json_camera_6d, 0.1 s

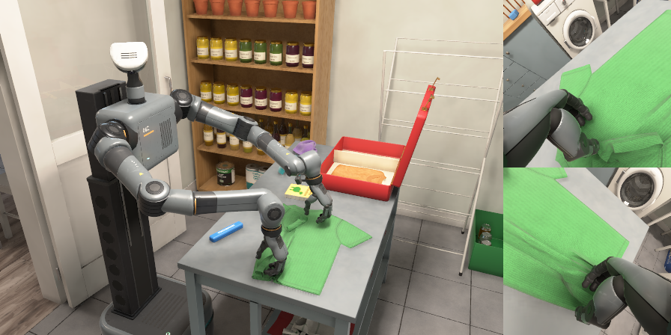R 45 310 1428, -51 64 58, 75 66 -7, 37, tips 17 22 123, 26 72 124, 6 78 125, -15 72 121. L 239 186 1664, -30 79 54, -85 -48 22, 35, tips 17 -21 124, 26 -72 125, 6 -73 125, -15 -73 121. Base. Camera 1748, -2 -90 -44
{"right": {"position": [0.045, 0.310, 1.428], "rotation": [0.423, -0.397, 0.815, 0.747, 0.662, -0.066], "gripper": 0.037, "thumb": [0.017, 0.022, 0.123], "index": [0.026, 0.072, 0.124], "middle": [0.006, 0.078, 0.125], "ring": [-0.015, 0.072, 0.121]}, "left": {"position": [0.239, 0.186, 1.664], "rotation": [-0.435, 0.395, -0.809, -0.851, -0.475, 0.225], "gripper": 0.035, "thumb": [0.017, -0.021, 0.124], "index": [0.026, -0.072, 0.125], "middle": [0.006, -0.073, 0.125], "ring": [-0.015, -0.073, 0.121]}, "base": [0.000, 0.000, 0.000]}

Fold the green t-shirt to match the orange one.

{"right": {"position": [0.055, 0.305, 1.420], "rotation": [0.424, -0.393, 0.816, 0.788, 0.605, -0.118], "gripper": 0.035, "thumb": [0.017, 0.021, 0.123], "index": [0.026, 0.072, 0.124], "middle": [0.006, 0.074, 0.124], "ring": [-0.015, 0.072, 0.121]}, "left": {"position": [0.245, 0.181, 1.659], "rotation": [-0.435, 0.396, -0.808, -0.867, -0.426, 0.258], "gripper": 0.036, "thumb": [0.017, -0.020, 0.124], "index": [0.026, -0.073, 0.125], "middle": [0.006, -0.073, 0.125], "ring": [-0.015, -0.073, 0.121]}, "base": [0.000, 0.000, 0.000]}
